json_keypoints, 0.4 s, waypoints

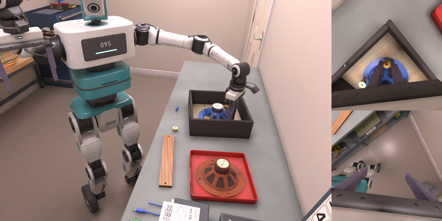R 297 -325 361, 0 0 -100, 0 -100 0, 128. L 554 434 55, 0 0 -100, 31 -95 0, 24. Base. Camera 1121 -373 717, -67 49 -55, 58 82 2
{"right": {"points": [297.3, -325.3, 480.5, 297.5, -251.4, 360.5, 297.2, -399.4, 360.5]}, "left": {"points": [554.1, 434.5, 175.5, 560.8, 413.4, 55.5, 547.1, 455.6, 55.5]}, "base": [0.0, 0.0, 0.000]}

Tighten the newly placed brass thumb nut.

{"left": {"points": [554.2, 434.4, 174.7, 577.1, 415.6, 54.7, 531.2, 453.2, 54.7]}, "base": [0.1, 0.0, 0.000]}
